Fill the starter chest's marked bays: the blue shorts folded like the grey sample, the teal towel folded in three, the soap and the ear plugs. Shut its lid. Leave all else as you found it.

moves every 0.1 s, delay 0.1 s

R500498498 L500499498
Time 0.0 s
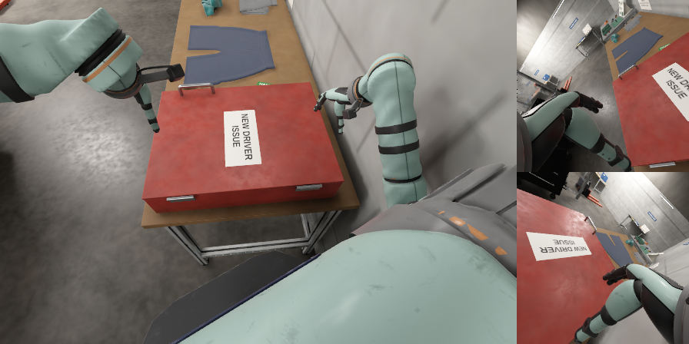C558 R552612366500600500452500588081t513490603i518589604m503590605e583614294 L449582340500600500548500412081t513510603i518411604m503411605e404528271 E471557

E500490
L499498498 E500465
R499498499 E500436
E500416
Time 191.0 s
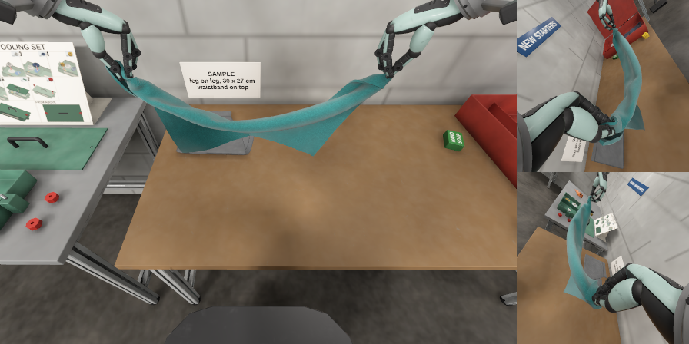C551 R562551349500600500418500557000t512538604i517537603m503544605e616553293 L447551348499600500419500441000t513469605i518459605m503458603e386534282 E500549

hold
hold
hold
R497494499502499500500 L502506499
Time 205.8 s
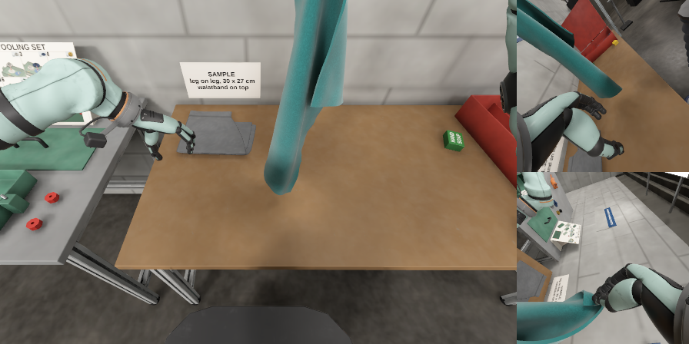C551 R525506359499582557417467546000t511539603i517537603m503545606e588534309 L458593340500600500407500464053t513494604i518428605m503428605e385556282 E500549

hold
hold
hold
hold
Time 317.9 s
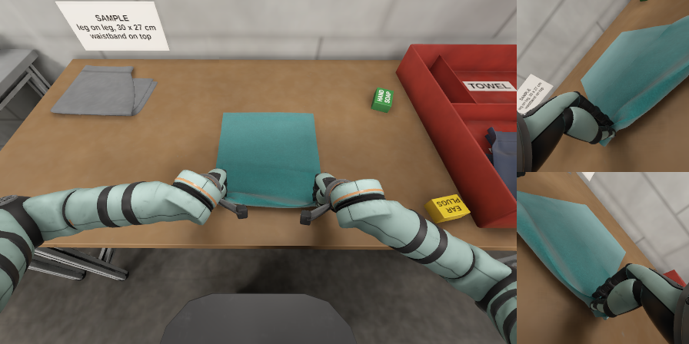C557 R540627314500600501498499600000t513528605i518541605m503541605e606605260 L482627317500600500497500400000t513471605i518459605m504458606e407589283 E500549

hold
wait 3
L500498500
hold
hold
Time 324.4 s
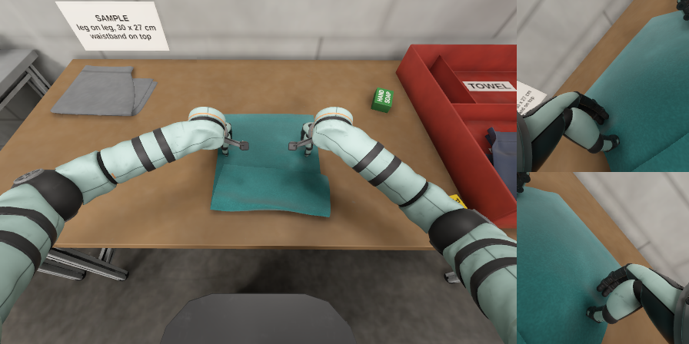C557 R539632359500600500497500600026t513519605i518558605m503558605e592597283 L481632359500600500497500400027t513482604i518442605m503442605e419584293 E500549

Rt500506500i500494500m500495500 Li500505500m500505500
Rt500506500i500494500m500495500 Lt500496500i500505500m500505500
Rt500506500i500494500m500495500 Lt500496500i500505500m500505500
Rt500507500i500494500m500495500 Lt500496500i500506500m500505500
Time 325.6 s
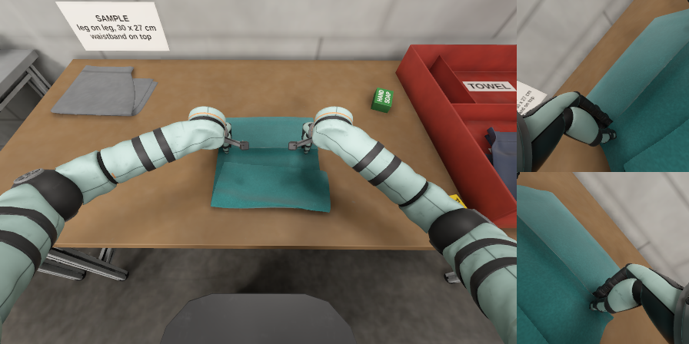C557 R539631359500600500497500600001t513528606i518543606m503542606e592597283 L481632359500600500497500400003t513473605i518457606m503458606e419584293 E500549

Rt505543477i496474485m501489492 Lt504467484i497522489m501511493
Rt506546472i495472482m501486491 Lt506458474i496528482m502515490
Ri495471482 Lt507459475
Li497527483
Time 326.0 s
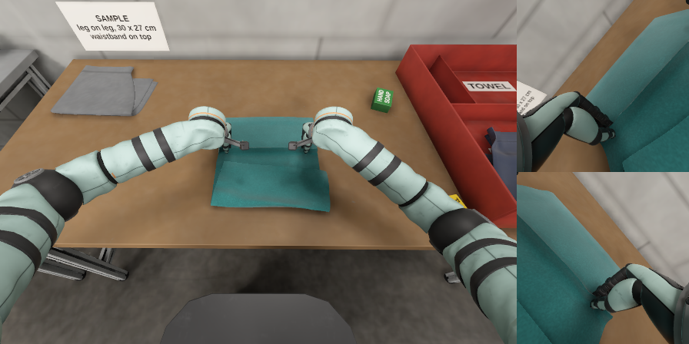C557 R539631359500600500497500600000t513531606i519543606m504542606e592597283 L482632359500600500497500400000t512471605i518459605m503459606e419584293 E500549

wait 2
R500495500 L500494500
R500487500e502494505 L500487500
R500478499 L500479499e497489505
R500472498 L499473498
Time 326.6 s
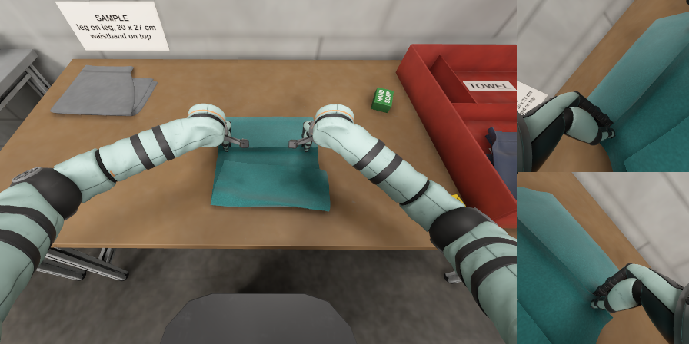C557 R539628359500600500497500600000t513531606i519543606m504542606e593595284 L482628359500600500497500400000t512471605i518459605m503458606e418582294 E500549

R500468499502500500500 L500469498502500500500
R501466500503500500500 L500467500503500501500
R501465502504500500500 L501467501504499501500m502516490
R501466503504499500500 L502467502504499500500
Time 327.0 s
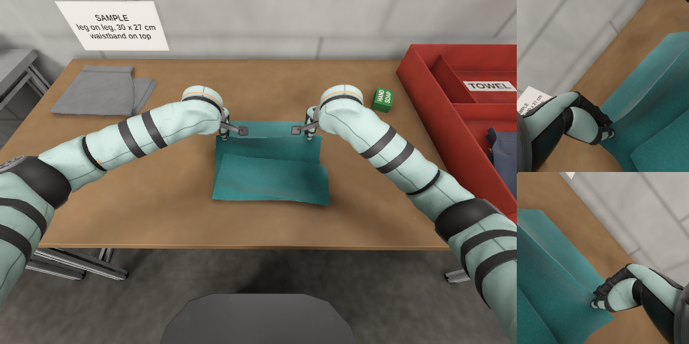C557 R539614360500600504497496600000t513532606i519544606m504542606e594592287 L482615359500600503498503400000t512471605i518459605m503458606e417576296 E500549

R502466504504499501500 L502467503504500500500
R502467505504500501500 L502468503504500501500
R502467506506500500500 L502467504505499501500
R502468505507499500500 L502468504506499500500
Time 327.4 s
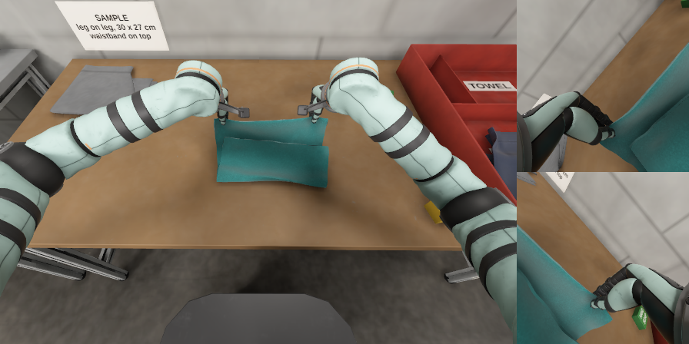C557 R540600362499599510497490599000t513532606i519544606m504542606e594587290 L482601361499599510498510401000t512471605i518459605m503458606e417571298 E500549

R503467507508498501500 L502468506507499500500
R503468509508499501500 L503469507508499501500e504485506
R504469511508499500500 L504469508509499501500
R505470513509499500500 L504469510509499501500
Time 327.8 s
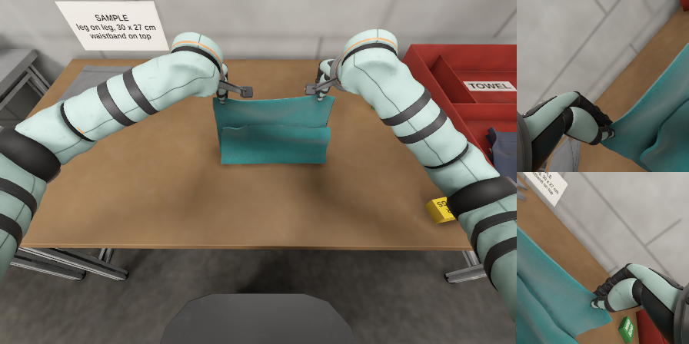C557 R541586367498598522495478598000t513532606i519544606m504543606e595582293 L484588365498598521500521402000t512471605i518459605m503458606e419565301 E500549

R505470514509499501500 L505470511509499501500
R505470514509499501500 L505471511509499501500
R504470514510499501500 L505471511509499501500i496527483
R504471514510498501500 L505471511509499500500
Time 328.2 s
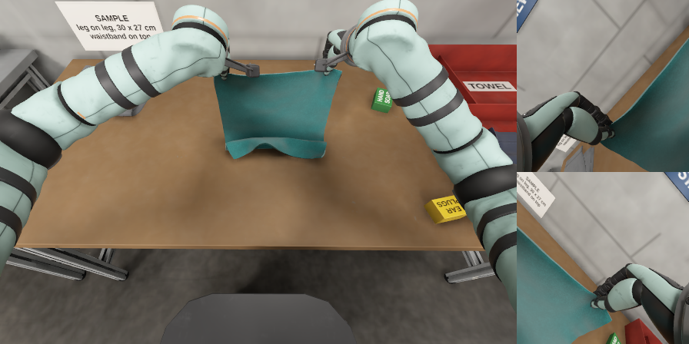C557 R543573374496594534494465594000t513532606i519544606m504543606e596577295 L486575371496594534501534406000t512470605i518459605m503458606e422560303 E500549

R505471514510498501500 L505471511510498500500
R506472515510499501500 L505471512510498501500t507459475
R505473516511499501500 L505472513510499501500
R505473516511499501500 L506473513511499501500e509487504
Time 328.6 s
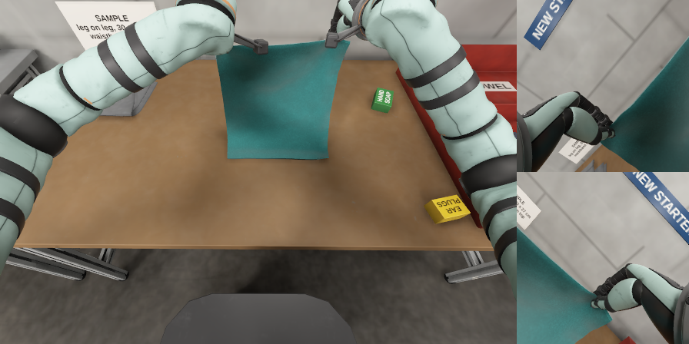C557 R545563381494589546493454588000t513532606i519544606m504543606e596573296 L488564376494589545503545411000t512470605i518459605m503458606e425557305 E500549

R505473517511499501500 L506473514511499501500
R506473517511499501500 L505473515511499501500
R506474517511498501500 L506473514511499501500m502517490
R506474518511498501500 L506473514511498501500
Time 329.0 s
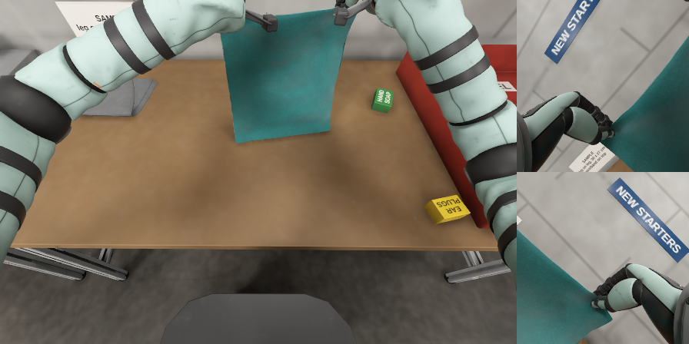C557 R548550390491579561492439579000t513532606i519544606m504543606e596568299 L491551385492580560503560420000t512470605i518460605m503458606e431550307 E500549

R506474518510499501500 L506474515511498501500
R506474518510499501500 L506474515511499500500
R506474518511499501500 L506474515511499500500e513486502
R505474518511499500500 L506474515511499501500
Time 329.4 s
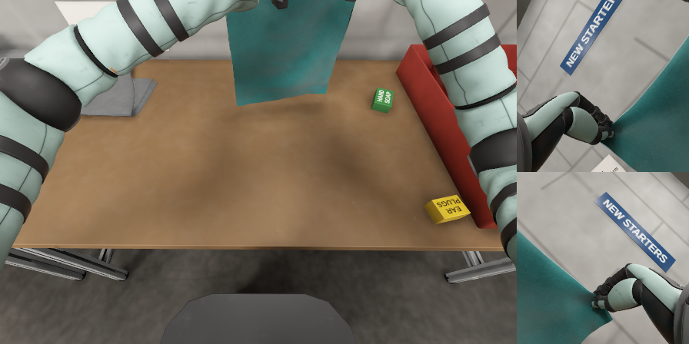C557 R550539400489569572491428568000t513533606i519544606m504543606e594563301 L493539392489569571504572431000t512470605i518460605m503459607e437544308 E500549

R505475518511499500500 L506474515511499501500
R506475518510499501500 L506474515511499501500
R506476519510499501500 L506475516510499501500
R506476519511499501500 L505476516510499500500
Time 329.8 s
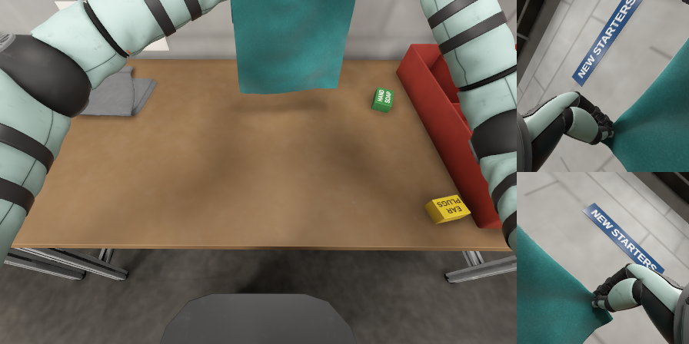C557 R553528409487557581491418557000t513533606i519544606m504543606e591557303 L496528400486557581504582443000t512470605i518460605m503459607e445539308 E500549

R505478516510499501500 L505478514510499500500
R504482513508499501500 L504481511508499501500
R503486510506499501500 L503486508506499500500
R501489506504500500500 L502490505505500500500
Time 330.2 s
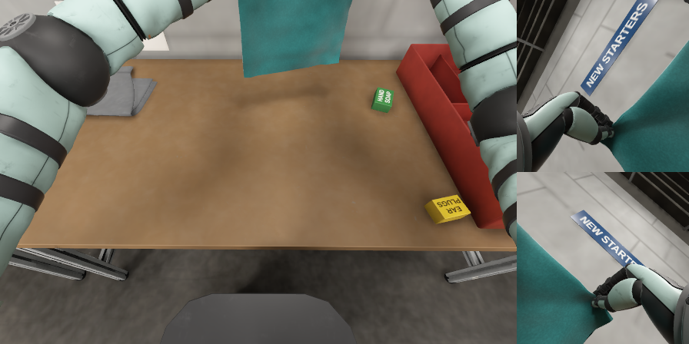C557 R555520417485547587491411546000t513533605i519544606m504543606e587551305 L499519407484547587504588453000t512470605i518460605m503459607e453535308 E500549

R500493502502500500500 L501494501
hold
hold
hold
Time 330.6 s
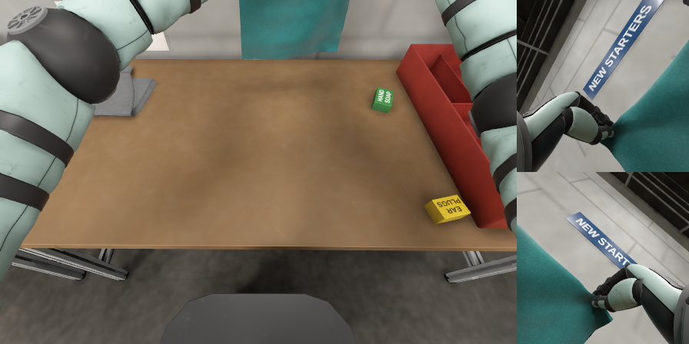C557 R556517418484544588491410543000t513533605i519544606m504543606e586549306 L500517409484544589503590456000t512470605i518460605m503459607e454534308 E500549

hold
hold
R498499497 L497498497
hold
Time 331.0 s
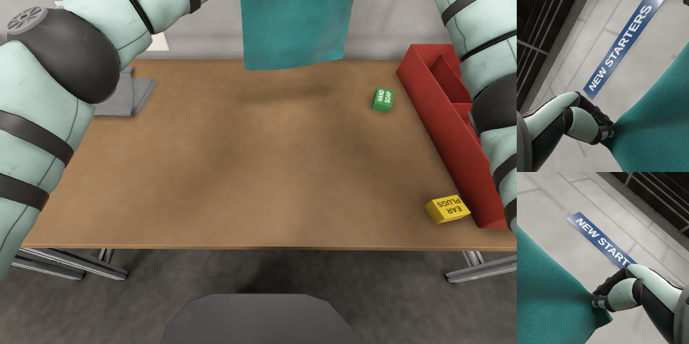C557 R556518418484544588491410543000t513533605i519545606m504543606e586549306 L499517409485544589503590456000t512470605i518460605m503459607e454534308 E500549

R498498497 L498499497
hold
hold
hold
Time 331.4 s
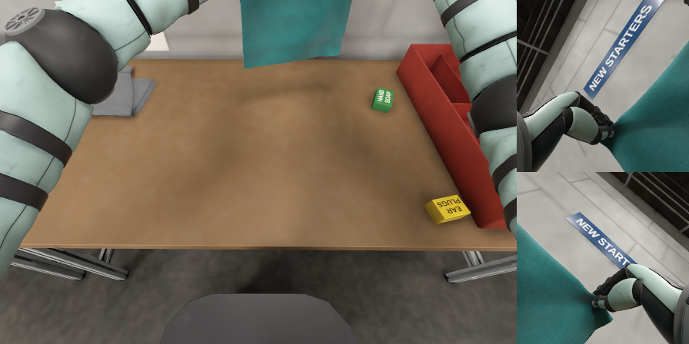C557 R556518418484544588491410543000t513533605i519545606m504543606e586550306 L499518408484544589503590456000t512470605i518460605m503459607e454535308 E500549

hold
hold
hold
hold
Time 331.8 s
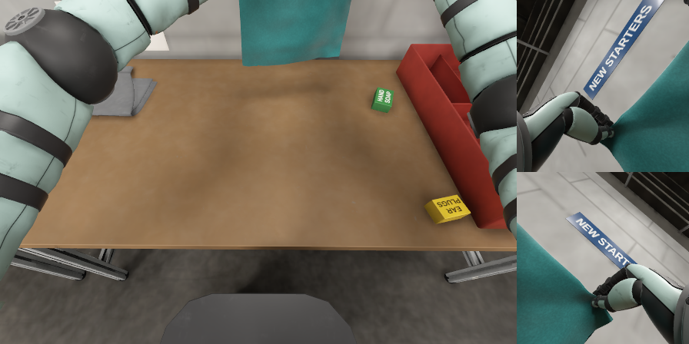C557 R556518418484544588491410543000t513533605i519545606m504543606e586550306 L499518408484544589503590456000t512470605i518460605m503459607e454535308 E500549

hold
hold
hold
hold
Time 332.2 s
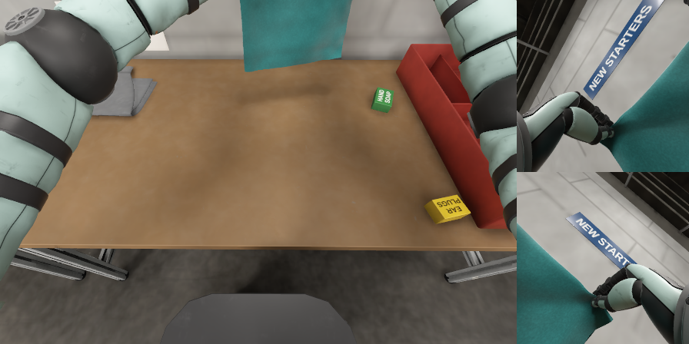C557 R556518418484544588491410543000t513533605i519545606m504543606e586550306 L499518408485544589503590456000t512470605i518460605m503459607e454535308 E500549

hold
hold
hold
hold
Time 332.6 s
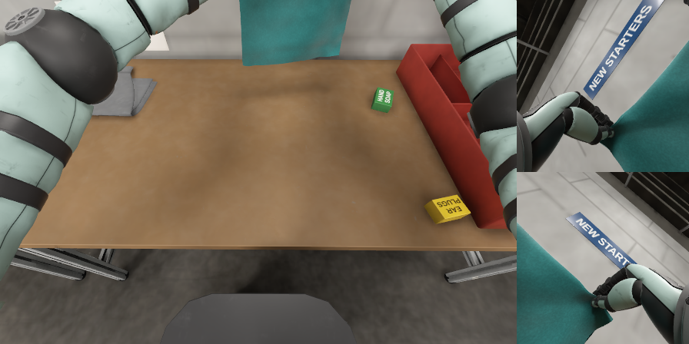C557 R556518418484544588491410543000t513533605i519545606m504543606e586550306 L499518408485544589503590456000t512470605i518460605m503459607e454535308 E500549

hold
hold
hold
hold
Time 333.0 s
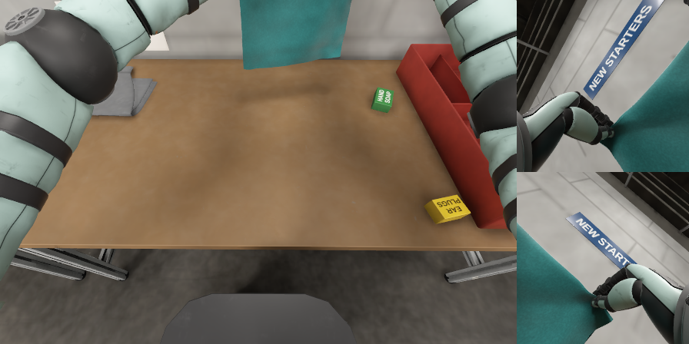C557 R556518418484544588491410543000t513533605i519545606m504543606e586550306 L499518408485544589503590456000t512470605i518460605m503459607e454535308 E500549

hold
hold
hold
hold
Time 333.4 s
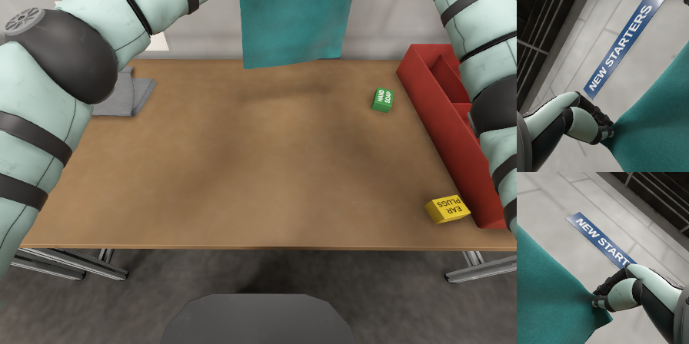C557 R556518418484544588491410543000t513533605i519545606m504543606e586550306 L499518408485544589503590456000t512470605i518460605m503459607e454535308 E500549

hold
hold
hold
hold
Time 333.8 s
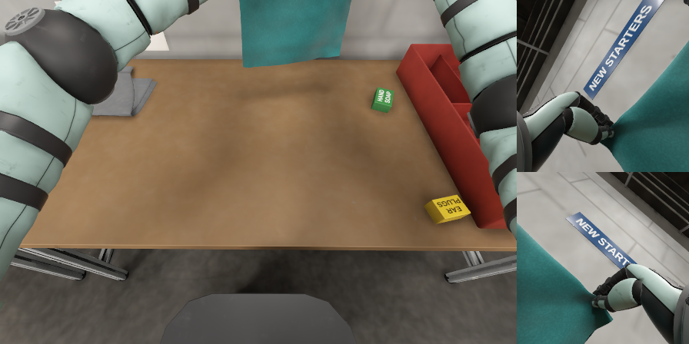C557 R556518418484544588491410543000t513533605i519545606m504543606e586550306 L499518408485544589503590456000t512470605i518460605m503459607e454535308 E500549

hold
hold
R498497497 L498497498
Re500498502 Le503499500
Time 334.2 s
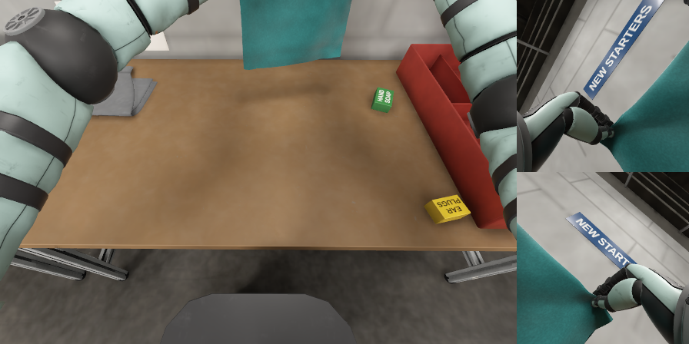C557 R556518418484544588491410543000t513533605i519545606m504543606e586550306 L499518408485544589503590456000t512470605i518460605m503459607e453535308 E500549

Re500500503 Le502501501
R499498498e500503504 L499497497e502504503
R500497498e500504505 Le502506503
Re500506506 Le502508504
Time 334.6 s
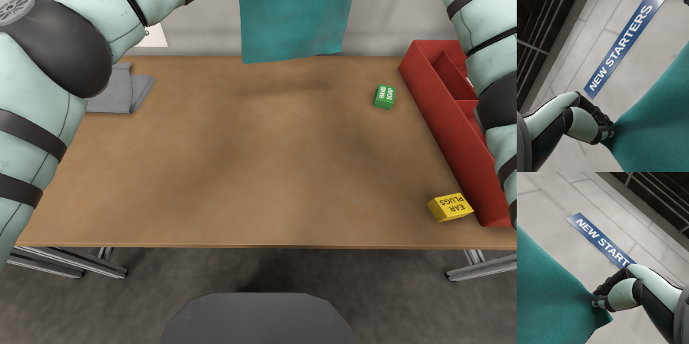C558 R555514416484544588491410544000t513533605i519545606m504543606e587548305 L499514407485544588503590456000t512470605i518460605m503459607e453533307 E500549

R499496497e500507507 Le502509505
R498496497501500500500e500509508 Le502511506
Re500509508 L499496497e502512506
Re500509508 Le503512506
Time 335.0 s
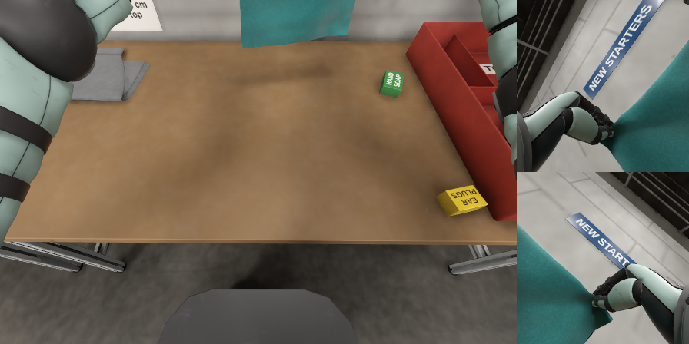C560 R555505412484544588491410543000t513533605i519545606m504543606e588543303 L499505402485544588503590456000t512470605i518460605m503459607e452528305 E500549

Re499509508 Le503512506
Re498509508 Le503512506
Re498509508 Le504511506
Re498510509 Le504511506
